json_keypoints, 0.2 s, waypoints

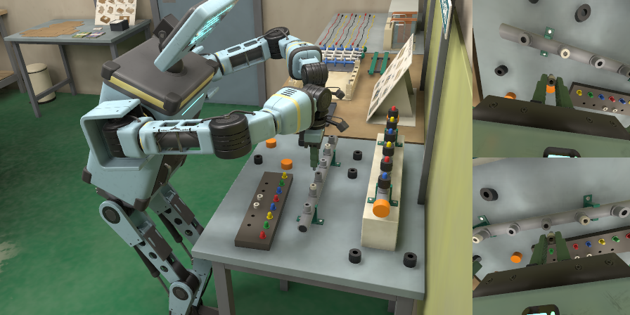R 553 -11 139, -1 0 -100, 5 -100 0, 17. L 514 183 140, 0 0 -100, 5 -100 0, 17. Base. Camera 773 -1207 855, -32 81 -49, 94 33 -8
{"right": {"points": [553.2, -10.2, 259.0, 551.7, 7.8, 138.9, 553.4, -29.3, 139.1]}, "left": {"points": [514.4, 183.3, 259.9, 515.2, 164.7, 139.9, 513.3, 201.8, 139.9]}, "base": [0.0, 0.0, 0.000]}

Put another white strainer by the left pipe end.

{"right": {"points": [563.1, -1.2, 255.0, 562.5, 14.6, 134.9, 564.0, -17.7, 135.1]}, "left": {"points": [541.2, 221.3, 259.9, 542.4, 205.6, 139.9, 540.7, 237.8, 139.9]}}
